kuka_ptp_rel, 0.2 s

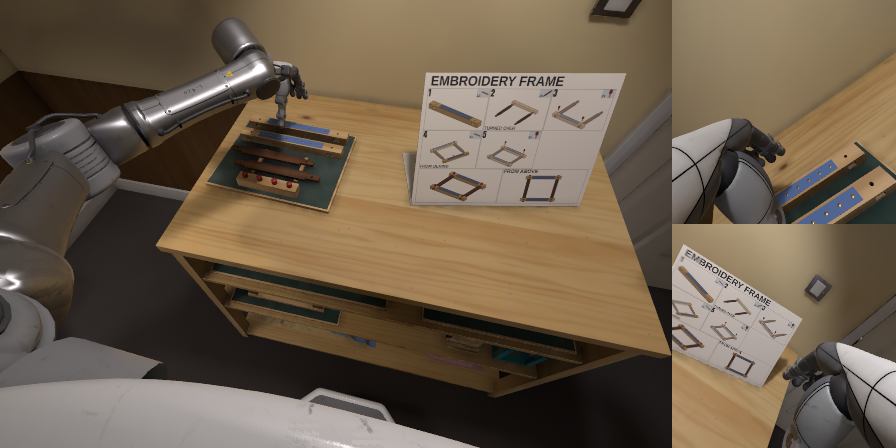R joints 1 133 -18 133 73 -24 63, 508 -444 321, 0 0 -100, 100 0 0, 104, tips 9 -10 133, 25 112 135, 7 113 135, -11 113 131. L joints 50 50 -47 88 49 -59 42, 783 281 138, 2 -11 -99, -100 9 -3, 104, tips 9 10 133, 25 -112 135, 6 -113 135, -11 -113 131. Torso joints 745. Base. Head 13 55. Camera 125 16 632, 56 13 -82, 23 -97 0

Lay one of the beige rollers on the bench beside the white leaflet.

R: GRIP(99.5)
R: SET_index({index_x -3.0, index_y 0.0, index_z 0.0})
R: SET_middle({middle_x -1.0, middle_y -21.0, middle_z -3.0})
R: SET_ring({ring_x -1.0, ring_y -14.0, ring_z 1.0})
